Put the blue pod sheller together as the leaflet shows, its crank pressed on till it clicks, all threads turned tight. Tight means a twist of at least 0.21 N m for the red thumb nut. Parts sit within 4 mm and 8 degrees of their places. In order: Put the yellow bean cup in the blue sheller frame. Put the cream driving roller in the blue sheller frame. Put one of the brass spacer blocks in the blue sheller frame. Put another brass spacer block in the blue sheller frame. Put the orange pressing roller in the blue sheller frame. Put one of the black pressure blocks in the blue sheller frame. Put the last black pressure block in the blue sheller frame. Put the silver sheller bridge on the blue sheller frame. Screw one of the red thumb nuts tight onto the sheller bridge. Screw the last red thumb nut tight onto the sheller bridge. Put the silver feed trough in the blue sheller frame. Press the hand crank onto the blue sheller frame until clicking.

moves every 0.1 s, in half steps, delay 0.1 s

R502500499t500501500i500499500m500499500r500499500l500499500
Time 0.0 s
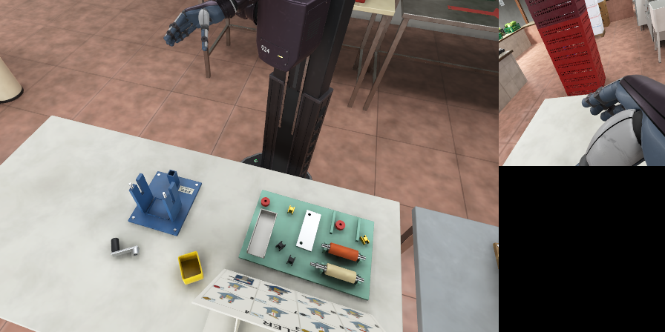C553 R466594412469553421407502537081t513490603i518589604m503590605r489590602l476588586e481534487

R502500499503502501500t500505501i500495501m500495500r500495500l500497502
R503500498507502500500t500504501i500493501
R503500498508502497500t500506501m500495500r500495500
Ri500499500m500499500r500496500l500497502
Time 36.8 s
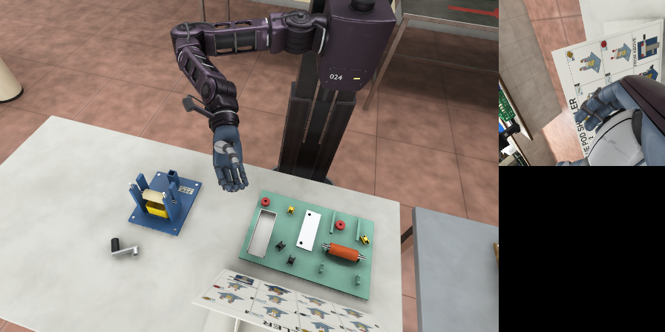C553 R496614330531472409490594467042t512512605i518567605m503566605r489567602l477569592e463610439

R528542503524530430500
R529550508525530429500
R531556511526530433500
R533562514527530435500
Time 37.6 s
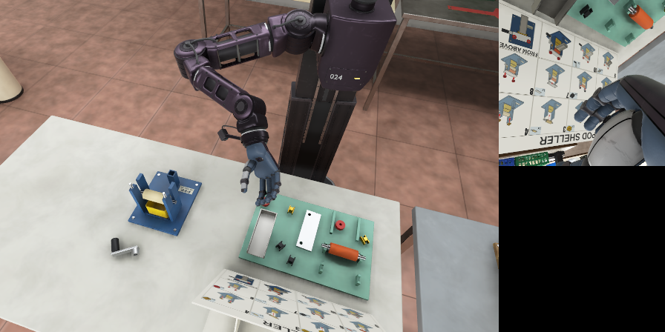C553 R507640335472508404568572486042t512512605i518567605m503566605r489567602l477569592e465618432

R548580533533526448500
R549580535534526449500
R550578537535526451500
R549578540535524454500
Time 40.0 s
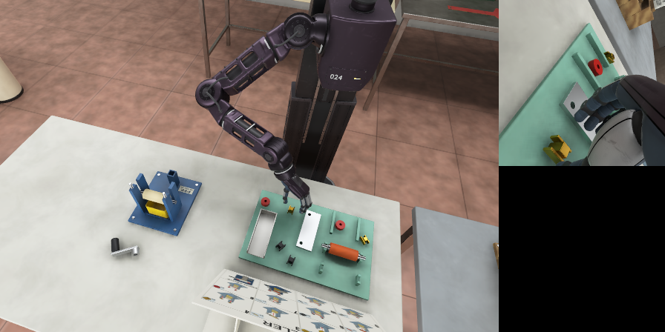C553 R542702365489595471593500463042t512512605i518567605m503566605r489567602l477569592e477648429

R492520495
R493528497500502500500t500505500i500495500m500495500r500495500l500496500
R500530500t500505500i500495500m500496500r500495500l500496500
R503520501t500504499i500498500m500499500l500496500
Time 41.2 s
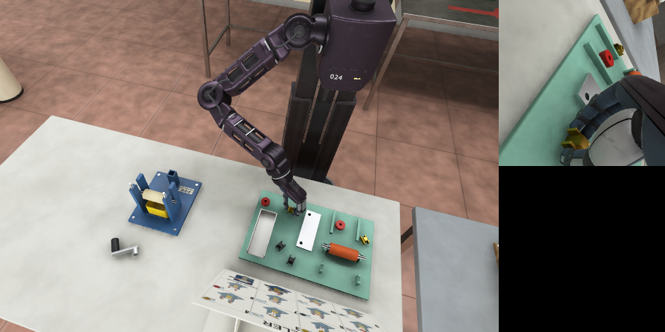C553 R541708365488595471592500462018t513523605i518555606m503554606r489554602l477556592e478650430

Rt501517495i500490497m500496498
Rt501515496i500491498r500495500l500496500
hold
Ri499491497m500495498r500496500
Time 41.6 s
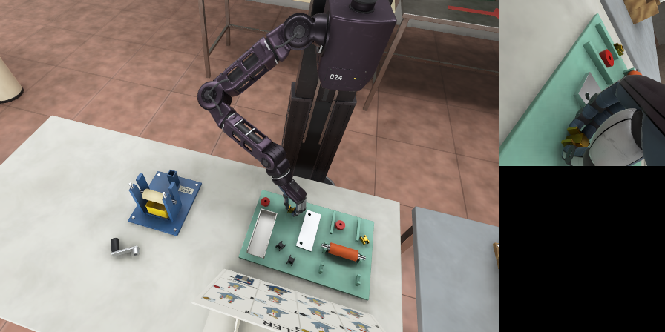C553 R541708365488595471592500462013t513528604i518553605m503554605r489550602l476552592e478650430

R503498501t501512496
R500488500t501510497i499492498m500496499
R497474502i500493498
R481466507t501509497
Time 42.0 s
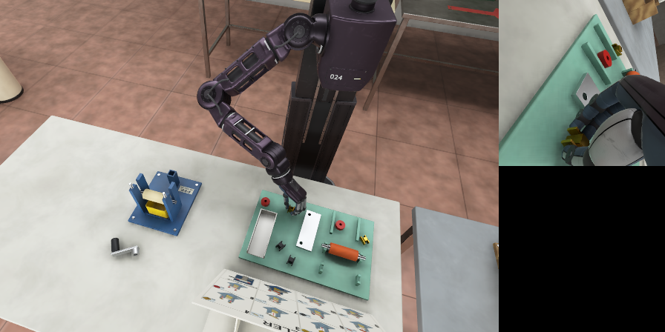C553 R540707365488595471592500462013t513527604i518553606m503553605r489548602l477550592e478650430

R460464512t501508498i500494498m500497499
R432460520500498500500t500506498i499495498m500498499
R409458528t500505499i499496499
R396456531500496500500
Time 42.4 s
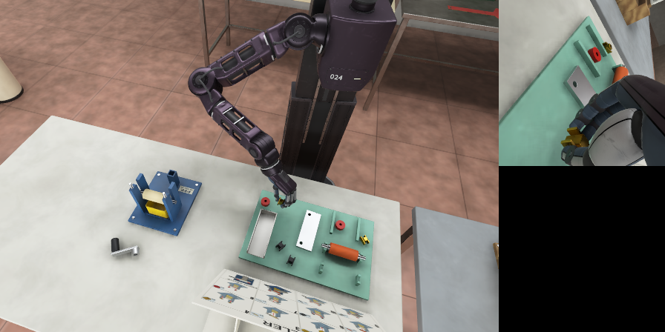C553 R529699368489595471593500462014t513527604i518553605m503553605r489548602l477550592e472642435

R389456531500496500500t501507498i500495499
R388454522500496500500
R387454516501496502500t501506498
R385452506500494500500t500505499i500496499
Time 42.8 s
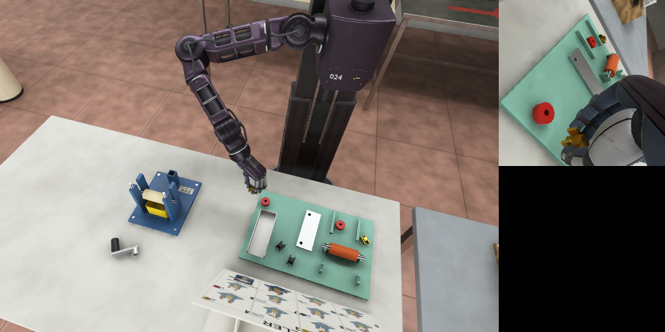C553 R505689374489595471594500465014t513527604i518553606m503553605r489548602l477550592e463623447

R385454498500494500500
R386452486500494500500t500506498
R389452476500494500500
R391452468t500505499
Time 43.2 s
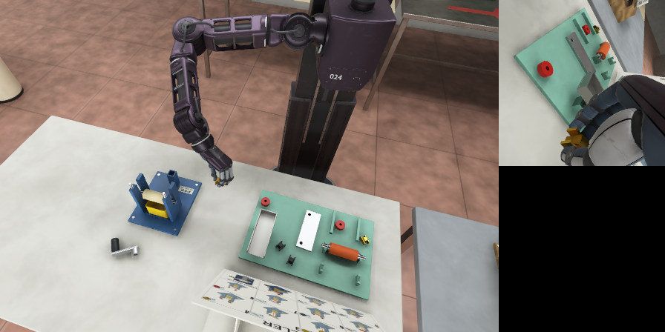C553 R480679373490595470595500469014t513526604i518553606m503553605r489548602l477550592e462613452

R392454462501496502500t501506499
R402460463501496502500t501509498i500494498m501497499
R414466467
R433480474501498502500t500507498r500499500l500499500
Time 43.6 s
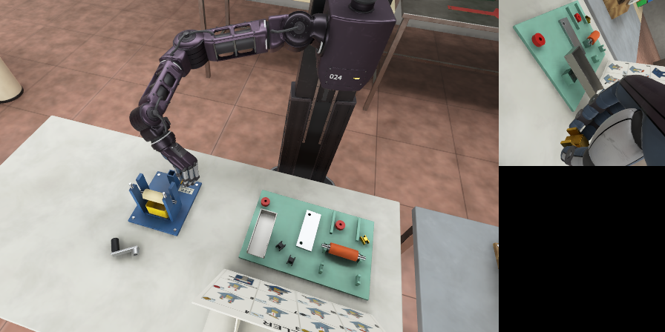C553 R458670366492595470596499472014t513527604i518552605m504553605r489548602l477550592e463618445

R451496479t500506499i499496499e514510441
R475516487t500505499m500498500e509502459
R492528495t501505499e505500482
R501522502t501504499i500497499
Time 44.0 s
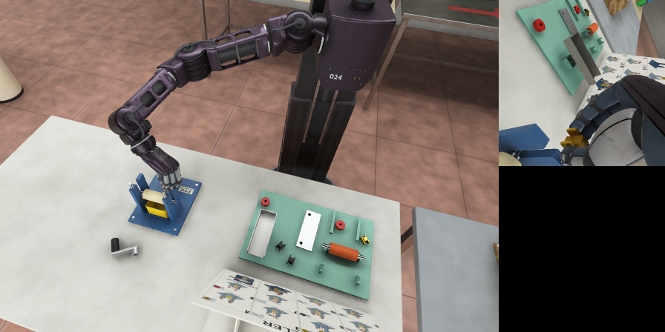C553 R449671362492595470596499472014t513526605i517552605m504553605r489547602l477549592e465621434

Rm500499499
Rt500503499i500498499
Rt500503499
Ri500498500
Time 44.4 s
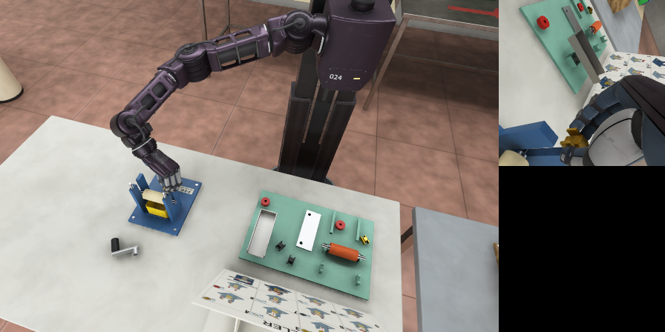C553 R449673362491595470596500472015t513526605i518553605m504553605r489547602l477549592e465621433

R503500501t500505499i500497500
R501500502498500501500t501510498i500494499m500498500
R500502504498500504500t501509498
R500508504496500505500t500506498i500495498
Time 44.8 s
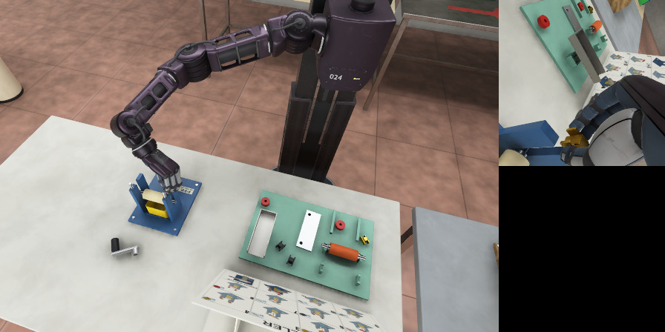C553 R448673362491595470596500472014t513527605i518553606m504553605r489547602l477549592e465621433

R500516504t500504499i500496499
R502516503t500503499i500497499
hold
R503502501t501503499m499499499
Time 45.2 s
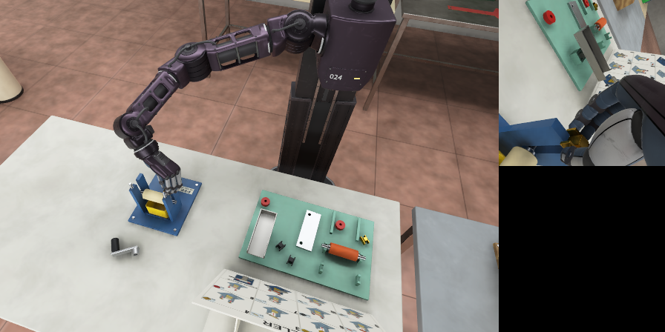C553 R448676363489594468596502472015t513526605i518552606m504553606r489547602l477549592e465622435

Ri500498499
hold
hold
R503500501t500507498i499496499
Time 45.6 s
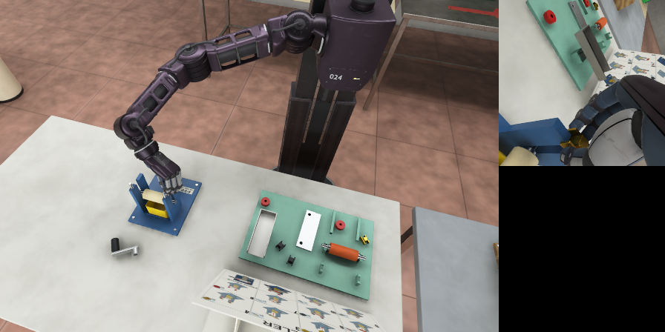C553 R448676363489594468596502472015t513525604i518553605m503553605r489547602l477549592e465622435

R503512501t501510498i499494499m501498500r500499499
R503530501t501511497m501497499
R503544501t501511497i500493498
R501550502t501508498i500494498r500501501
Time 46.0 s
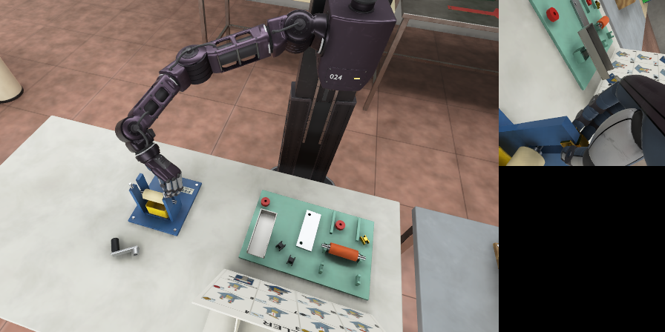C553 R448679363489594468596501472014t513526604i517552606m504553605r489545600l477549592e466624434

R500544500503500501500t501507498i500497499m500499500r500501501
R501520502t501505499
Rt501504499i500497499m500499500r500499500
Rt501503499i500497499
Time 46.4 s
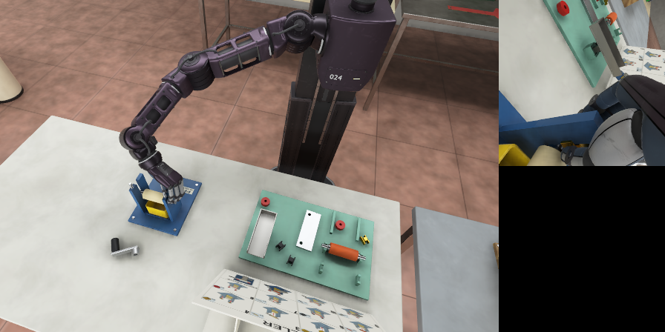C553 R448687363489594469596502472014t513526604i518552606m504553605r489549603l477549592e467627432

Ri500498499
Rt501503500m500499500
Rr501497499
Rt500502500i500499500r500499500
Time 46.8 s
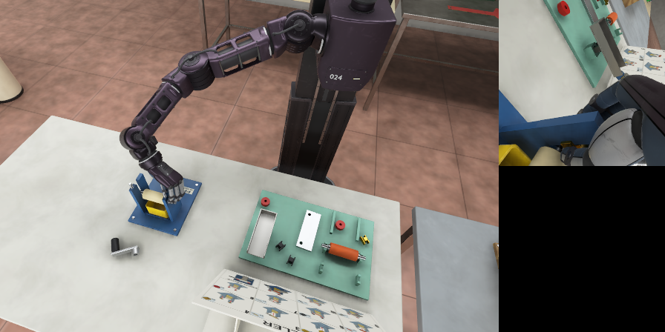C553 R448687363489594469596502472015t513526605i518553605m504553606r489549603l477549592e467627432

R503498501t500500499i500501500m500501500r500501500
Rt500497499i500503500m500503500r500503500l500503500
Rt500495500i500504500m500505500r500505500l500505500
Rt500493500i500506500m500506500r500508499l500510500
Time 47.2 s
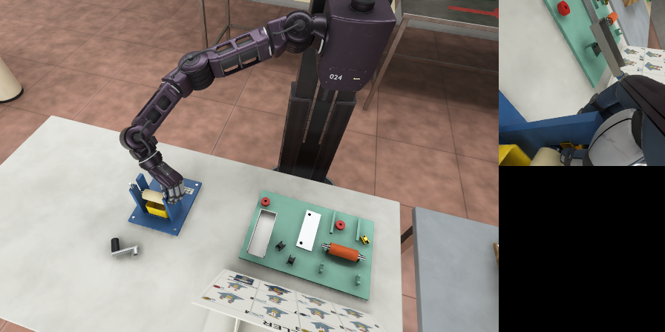C553 R448687363489594469596502472018t513524604i518555605m504555606r489550603l477550592e467627432

R503496501t500495500r500509499l500509500
R503482501r500508499l500508500
R503460501r500504500l500505500
R504444502
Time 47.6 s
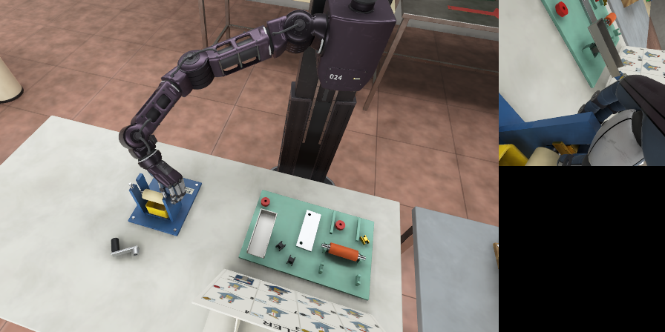C553 R448684363489594469596502472029t513518604i518560605m504560606r489560602l477560592e467626432

R507440503
R531452497500498500500m500500499
R567470490502496499500
R600492485502492499500
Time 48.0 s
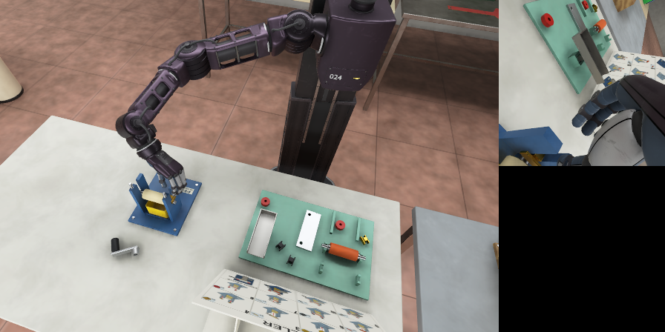C553 R452674362489594469596502473029t513518604i518560605m504560605r489560602l477562592e465621436

R618510483503488498500
R624522482503486498500
R626524481503486498500
R626524481505486497500
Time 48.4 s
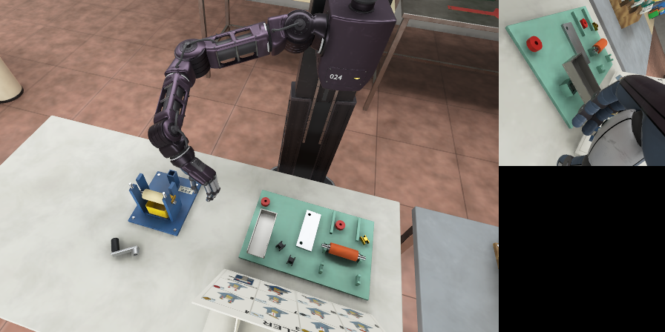C553 R476676358492595471598502481029t513518604i518560605m504560605r489560602l477562592e464621438

R627524482506484498500
R624522482504484500500
R627522482504482500500
R624522482505482497500
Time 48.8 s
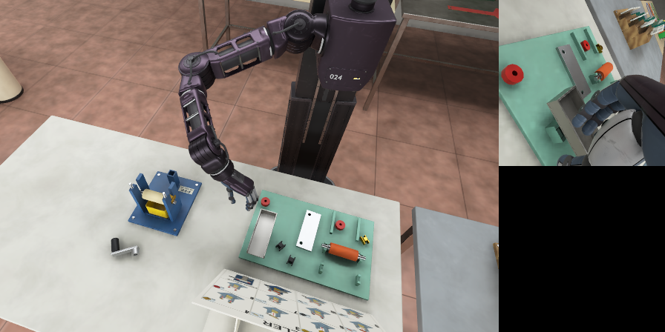C553 R503681354496596474600502493029t513518604i518560605m504560605r489560602l477562592e468627430

R626524481506482498500
R623524480506482498500
R627524482504482500500
R627522482504482500500
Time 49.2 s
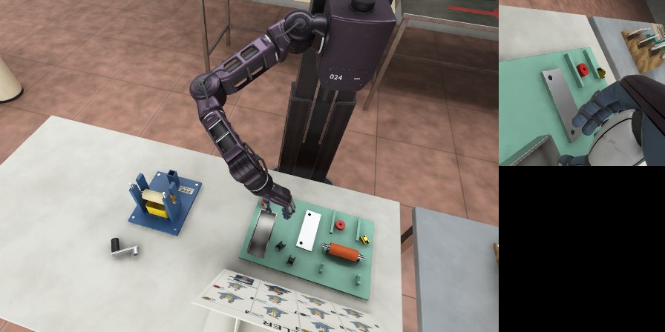C553 R529687350501598478600501506029t513518604i518560605m504560605r489560602l477562592e476634416

R624522482506482501500
R622522483506482501500
R624522482504484500500
R625524483504486500500
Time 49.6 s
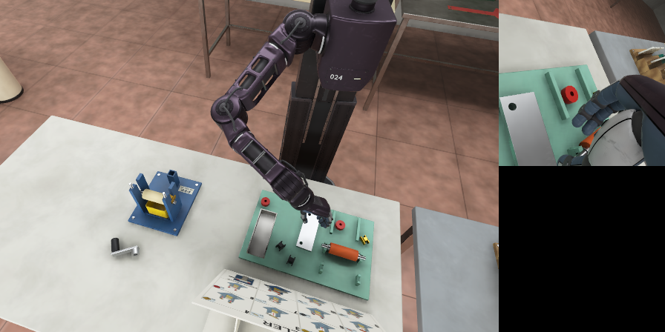C553 R555692346503598482598501519029t513518604i518560605m504560605r489560602l477562592e491640401

R624522482503486501500
R621520484503488501500
R612520485503490501500
R599522488500492500500
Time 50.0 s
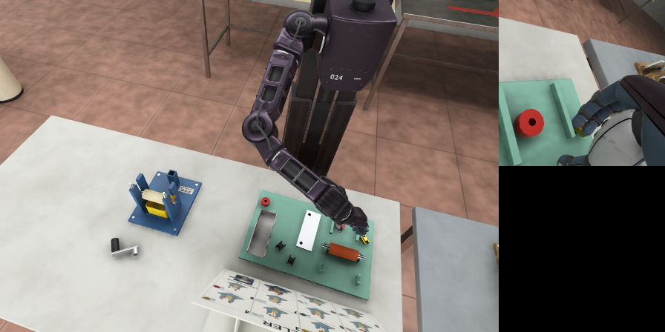C553 R581697342504599486596500529029t513518604i518560605m504560605r489560602l477562592e513644389

R579522489500494500500
R549516495
R522506500
hold
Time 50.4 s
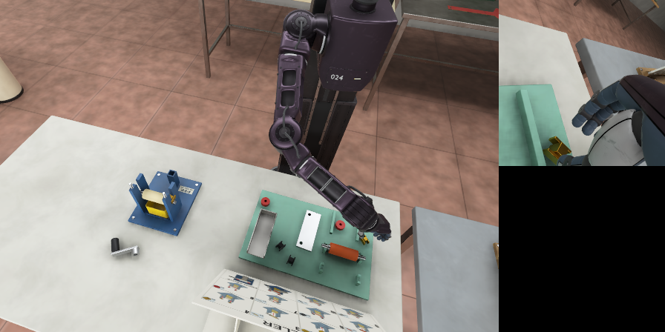C553 R595701340504599487595500532029t513518604i518560605m504560605r489560602l477562592e530645385

hold
hold
hold
R497510495500502500500
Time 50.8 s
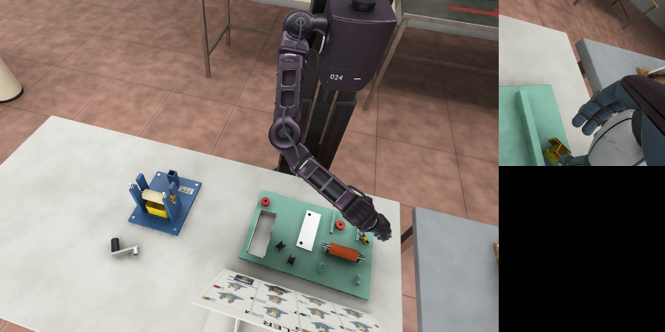C553 R595701340504599487595500532029t513518604i518560605m504560605r489560602l477562592e531645385

R493522490500504500500
R496530493500504500500
R500534500
R502522503
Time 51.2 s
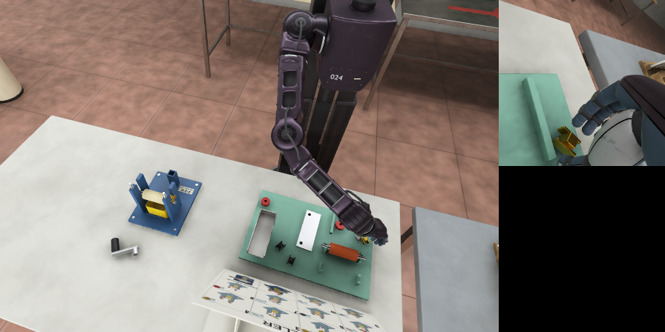C553 R594706338504599487595500530029t513518604i518560605m504560605r489560602l477562592e532646386

hold
R501500502
Rt501501500
Rt501500500i500494500m500496500r500495500l500496500
R501498502
Ri500494500m500496500r500495500l500496500
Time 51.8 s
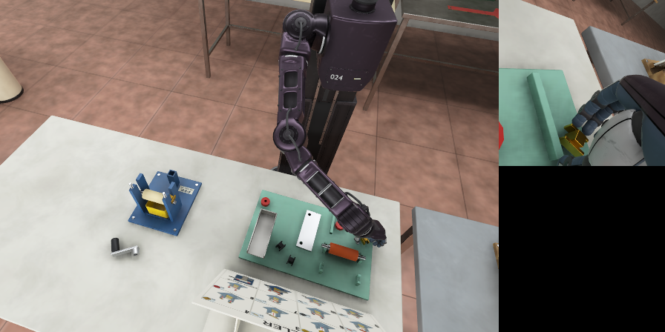C553 R594708338504599487595500530029t512518604i518559606m504559605r489560602l477562592e534647386

R501500502i500496499m500496500r500496500l500495500
R501502502i500499499m500501500r500494500l500493500
Rt501505499i500498499m500501500
R501498502t501511498i500496499m500500499
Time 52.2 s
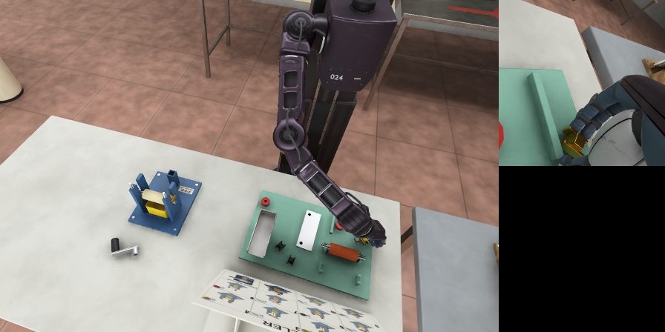C553 R594708338504599487595500530024t512518604i518553605m504555605r489553602l477555592e534648386

Rt501515497i500493498m500497499
Rt502513497
Rt502511497i499493498m500497499r500499500l500499500
Rt502504499i499494499m500498500r500498500l500498500
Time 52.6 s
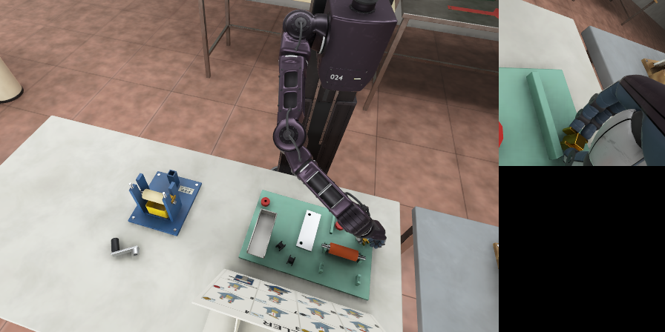C553 R594708338504599487595500530015t511526603i518551604m504554604r489550602l477552592e534647386

Rt502504500
Ri500493498m500497500r500498500l500498500
R499500503t502505499i500492498r500498500l500498500
Rt503507498m500496499
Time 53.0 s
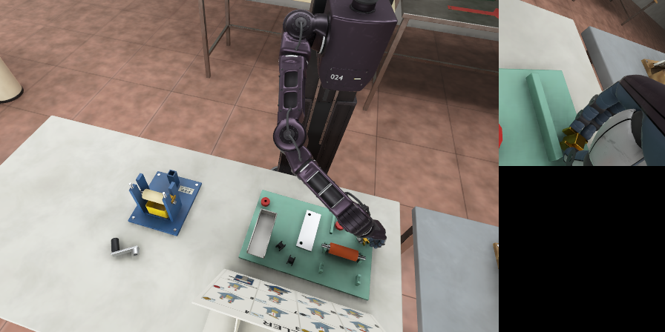C553 R594708338504599487595500530014t511526603i517551605m504554605r489548602l477550592e534647386

R499502503t503509498i499491498
Rt503510497i499491497
hold
Rt504511497i500490497m500495499r500499500l500499500
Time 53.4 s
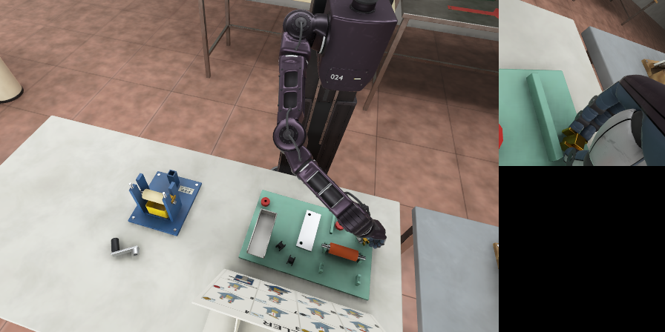C553 R594708338504599487595500530013t511526603i517551606m504553605r489546602l477548592e534647386

R499492503
R499478503
R491464504
R473456506500502500500t502508498i499491497m500497499
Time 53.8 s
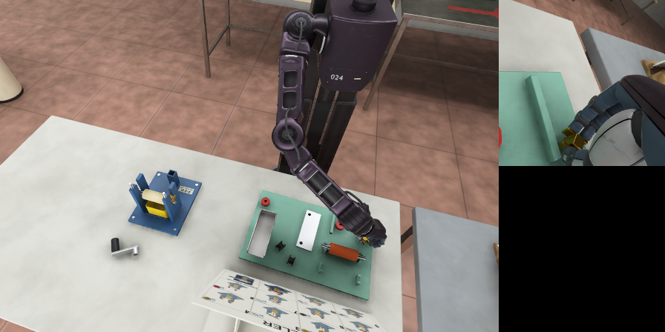C553 R594706338504599487595500530013t512526603i518551606m503552605r489546602l477547592e532647386

R449450509500506500500t500502500i499495498m500500499
R422448512500510500500t499500500i500496499
R404444514500514500500m500501500
R395442515500518500500i500497499m500500501
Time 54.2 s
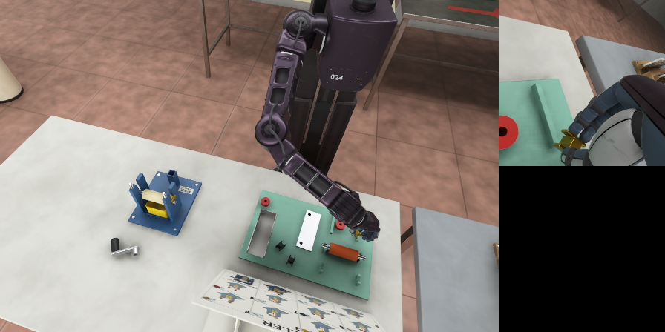C553 R584696340503599487597500526013t512525604i517549605m503551604r489546602l477547592e518644387

R394440516500518500500t501504499i500497499m500499500r500498500l500498500
R394442516500518500500m500498500
R395442515500518500500
R395442515500518500500
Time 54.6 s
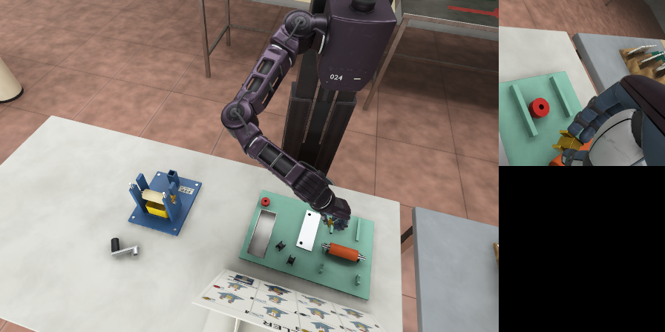C553 R561684343502599486599500513013t512525604i518549605m503551605r489544602l477546592e496638395

R398442516502516499500t501503500
R403446515503514501500t501502500
R428460511501508502500t501501500
R468480506
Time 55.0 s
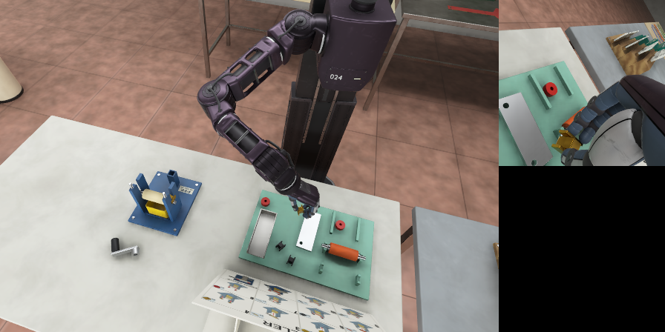C553 R538672346500599486600500501013t512524604i518549605m503550605r489544602l477545592e482631406

R497494502i499498500
Rt500501500m500501501
hold
R501500502t500502500i500505500m500502500r500508500l500508500
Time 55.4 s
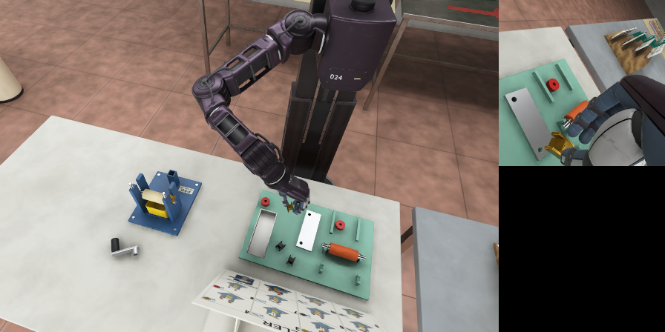C553 R534669347500599486600500500012t512525604i517547605m503550605r489544602l477545592e479629408

hold
Rr500508500
Rl500504500
hold
